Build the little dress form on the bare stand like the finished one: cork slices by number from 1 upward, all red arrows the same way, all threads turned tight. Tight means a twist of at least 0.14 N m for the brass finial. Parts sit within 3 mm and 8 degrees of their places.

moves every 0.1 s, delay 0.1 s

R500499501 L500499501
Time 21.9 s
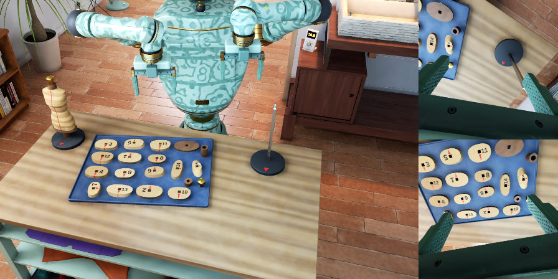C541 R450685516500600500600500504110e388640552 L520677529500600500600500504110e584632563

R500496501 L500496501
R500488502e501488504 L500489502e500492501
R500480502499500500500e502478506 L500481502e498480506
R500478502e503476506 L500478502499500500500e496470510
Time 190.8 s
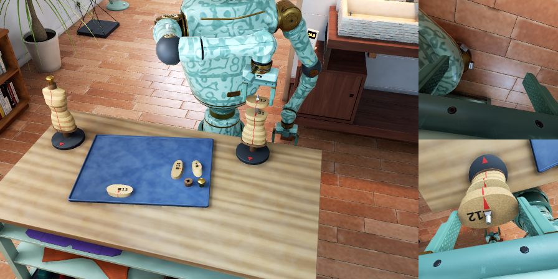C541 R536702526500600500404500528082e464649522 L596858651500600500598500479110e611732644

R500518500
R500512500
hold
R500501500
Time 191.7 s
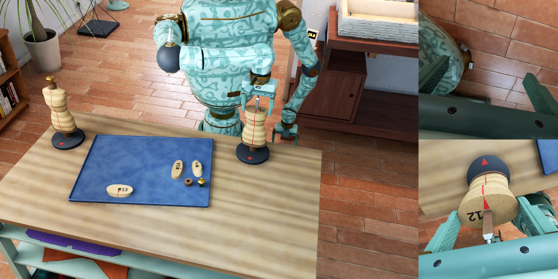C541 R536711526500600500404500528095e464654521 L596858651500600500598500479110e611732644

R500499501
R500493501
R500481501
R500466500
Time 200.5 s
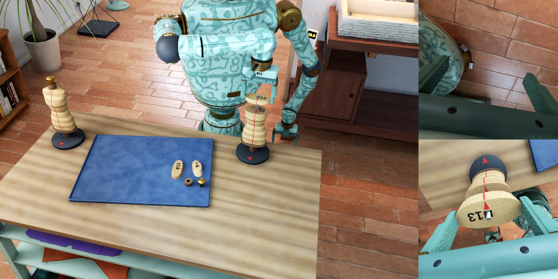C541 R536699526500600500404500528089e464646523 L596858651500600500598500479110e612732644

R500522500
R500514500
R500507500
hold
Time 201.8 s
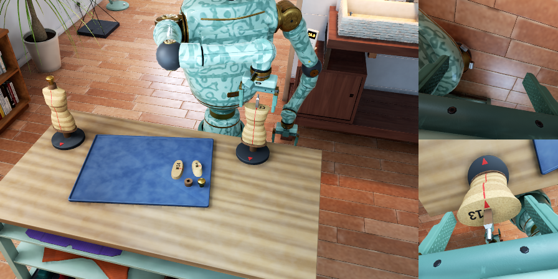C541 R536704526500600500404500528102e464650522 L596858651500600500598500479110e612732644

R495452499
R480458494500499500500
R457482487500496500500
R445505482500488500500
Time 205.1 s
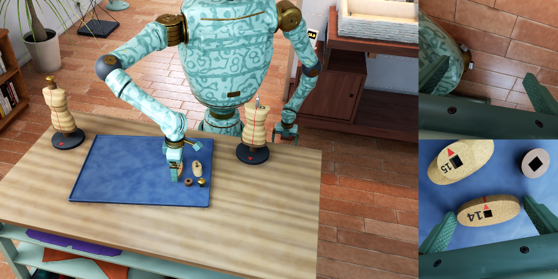C541 R465759501500600500491500400099e409671535 L596858651500600500598500479110e612732644

R500500501500500500484
hold
hold
hold
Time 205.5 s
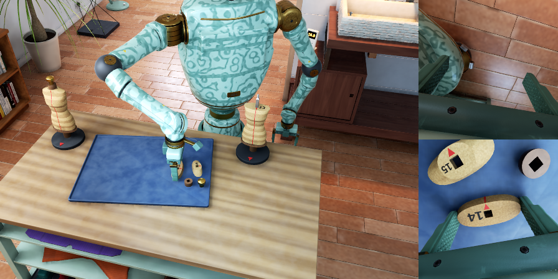C541 R465759501500600500491500400089e409671535 L596858651500600500598500479110e612732644

hold
R500499500500500500493
R500499500500500500504
hold
R500500500
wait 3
R500488501e499491500
R501475501500502500500
R503462503501507500500
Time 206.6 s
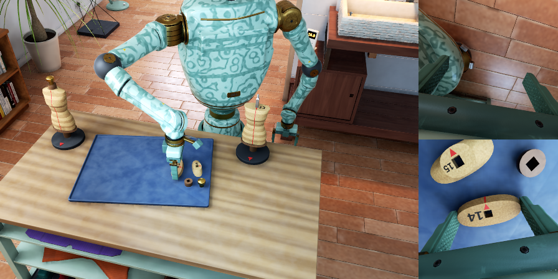C541 R465754501500600500489500401089e408668535 L596858651500600500598500479110e612733644

R507451504501513500500
R510444506500519501500
R513441508500524501500
R514441509501526500500
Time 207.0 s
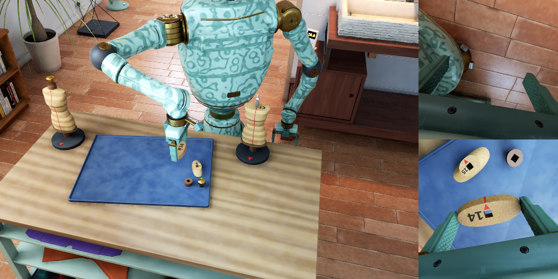C541 R468734503500600499467499406089e407662537 L596858651500600500598500479110e612732644

R514441509501526500500
R516441510501526500500
R520442510501527500500
R528448512500529500500e520473493
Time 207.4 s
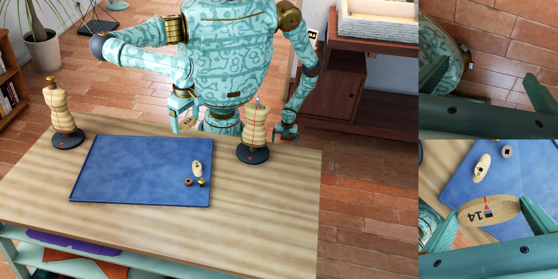C541 R476705508500600500429500430089e410650537 L596858651500600500598500479110e612733644

R537457514500530501500
R546469516501529500500
R553479517501528500500
R556487518500527500500
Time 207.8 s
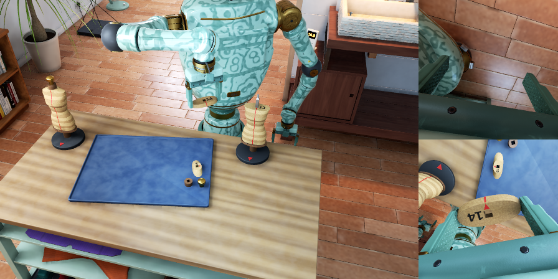C541 R496690514499600500405500468089e426641530 L596858651500600500598500479110e612732644

R558491518499526499500
R559492518500526499500
R558493517500525499500
R554496516500523499500
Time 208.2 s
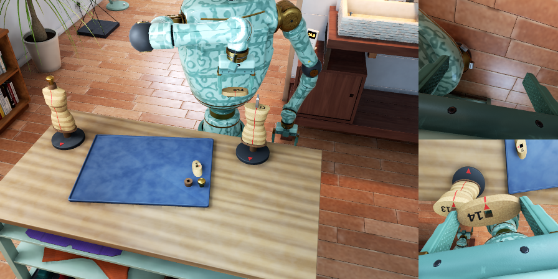C541 R522686522499600500400499507089e450638525 L596858651500600500598500479110e612732644

R547501514500521499500
R530510509500514499500
R513515504500506499500
R503511500
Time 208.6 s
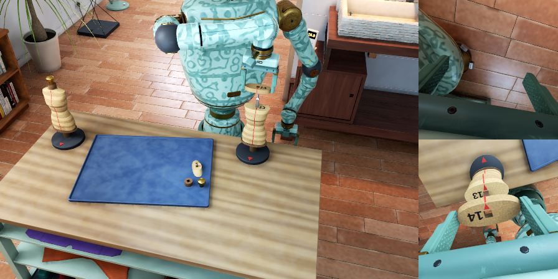C541 R536689526500600500404500528089e464641524 L596858651500600500598500479110e612732644

hold
hold
hold
R500502500
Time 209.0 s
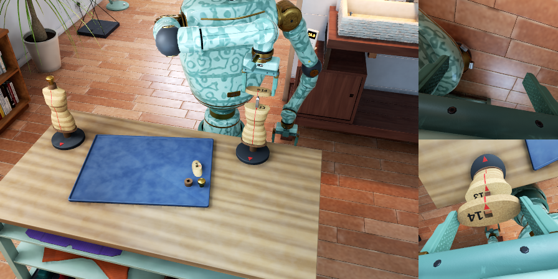C541 R536690526500600500404500528089e464641524 L596858651500600500598500479110e612732644

R500505499
R500508500
R500511500
R499513500
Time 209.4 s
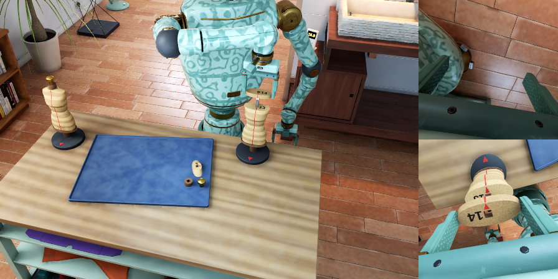C541 R536694526500600500404500528089e464643524 L596858651500600500598500479110e612732644

R499514500
R500517500
R500519500
R500517500
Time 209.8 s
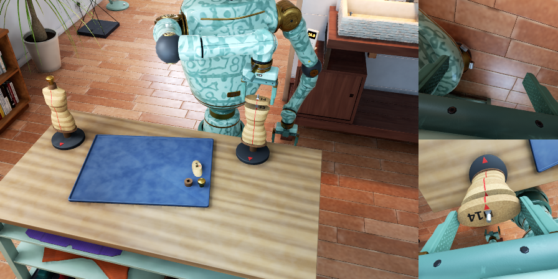C541 R536700526500600500404500528089e464647523 L596858651500600500598500479110e612732644

R500512500
R500506500
hold
hold
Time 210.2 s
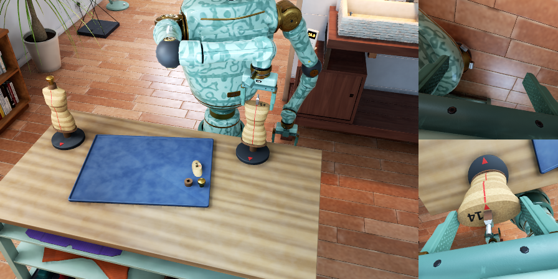C541 R536705526500600500404500528089e464650522 L596858651500600500598500479110e612732644

R500500500499500500511
hold
R500499500500500500500
hold
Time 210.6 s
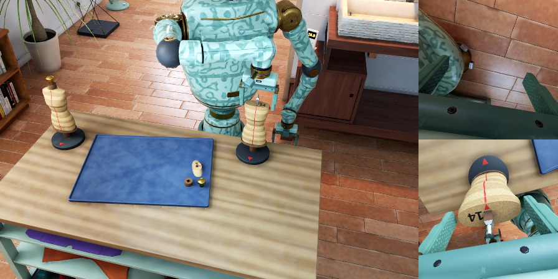C541 R536705526500600500404500528100e464650522 L596858651500600500598500479110e612732644

R500493501
R500482501
R496469499
R488458496
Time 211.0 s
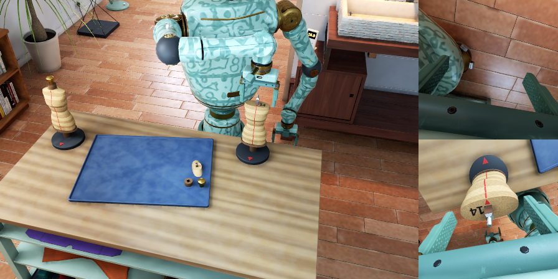C541 R536697526500600500404500528100e463645523 L596858651500600500598500479110e612732644

R475466491500496500500
R460488484500490500500
R457505482500482500494
R468512487500474500500
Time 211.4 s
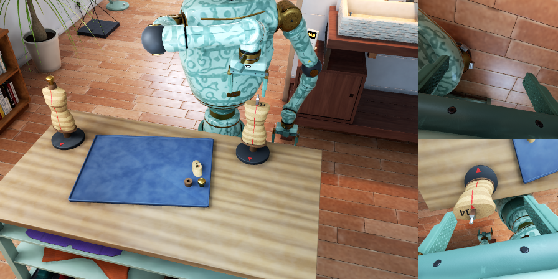C541 R521690520501600500401501513096e449641524 L596858651500600500598500479110e612732644

R480515493500469500494
R487515496500468500500
R488515496501469500496
R488515495501469499500
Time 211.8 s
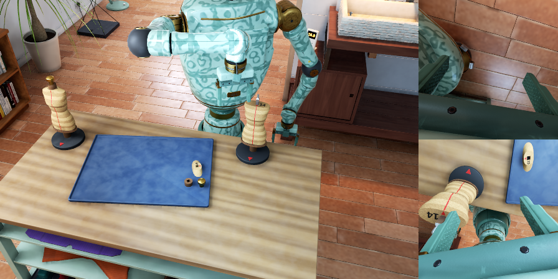C541 R514696517501600500404501471086e442643525 L596858651500600500598500479110e612732644

R489515495500469499495
R489515496500469499500
R489515496500468499496
R489514496500468500500
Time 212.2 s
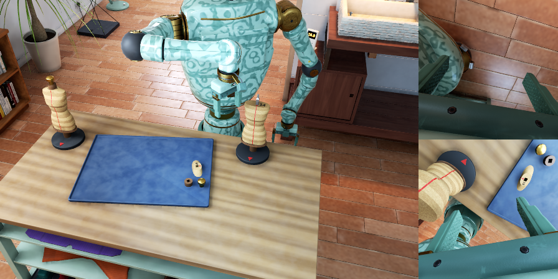C541 R509704515502600502433503426077e436646525 L596858651500600500598500479110e612732644

R489514496501469500496
R489515496501469500500
R489515495501469500495
R489514495501468499500
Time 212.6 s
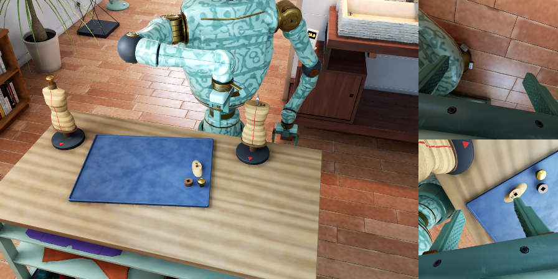C541 R504710513501600504469504405068e433648525 L596858651500600500598500479110e612732644

R489514496501468500496
R489514496500469500500
R489515496500469500496
R489515496501469500500
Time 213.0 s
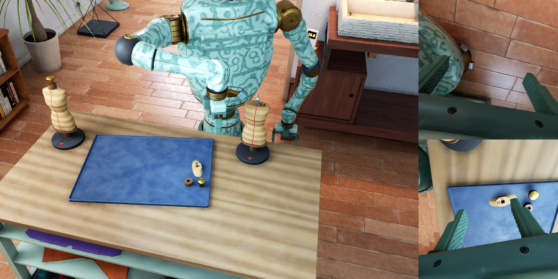C541 R499717511499600505524505403060e430650526 L596858651500600500598500479110e612732644

R488515496501468500496
R488515496500468500500
R489514496500469501495
R489514495500469501500
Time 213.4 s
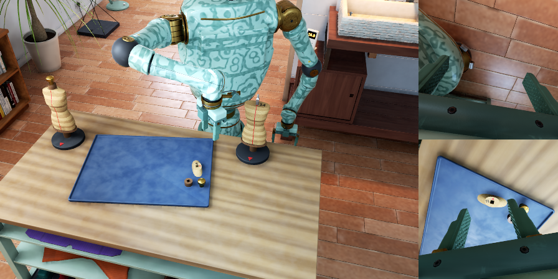C541 R494723509496600505562506422051e428651526 L596858651500600500598500479110e612732644

R489515495501469501496
R489516496501469501500
R489519495500468500497
R488522495500468500500
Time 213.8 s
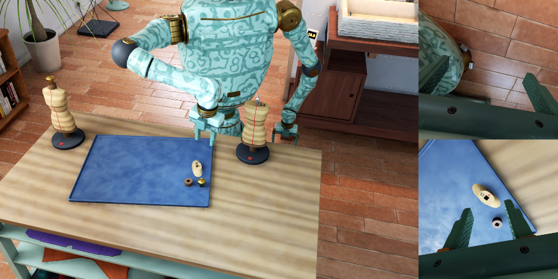C541 R489730507493600503591508459044e428652526 L596858651500600500598500479110e612732644

R488527495500470501500
R488533495499471501500
R490531496500476500500
R492523497500483500500
